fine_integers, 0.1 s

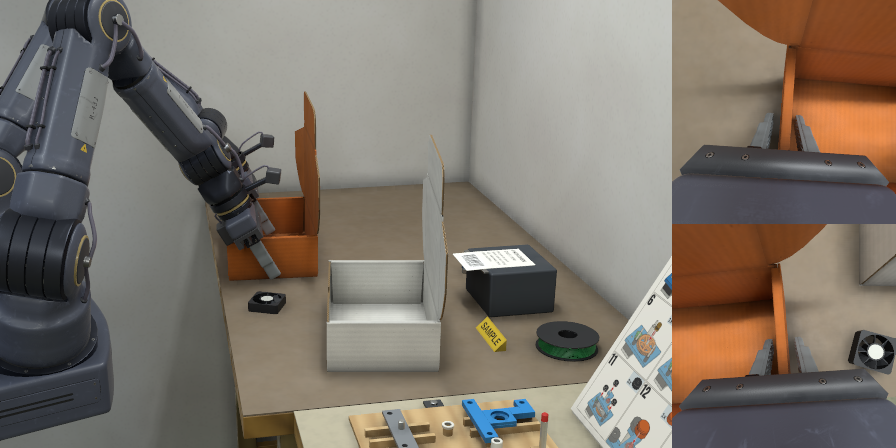R 480 -33 871, 44 -17 -88, -39 -92 -1, 30. L 572 175 872, 45 -19 -87, -39 -92 0, 30. Base. Camera -162 -1395 1459, 47 82 -32, 87 -49 0
48019,-3324,87128,29059,-5872,7408,3025,57174,17544,87225,28875,-5856,7552,3030,0,0,0

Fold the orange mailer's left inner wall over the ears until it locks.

48045,-3367,88303,28817,-5902,7675,3025,57160,17616,88214,28796,-5802,7724,3030,3,4,1
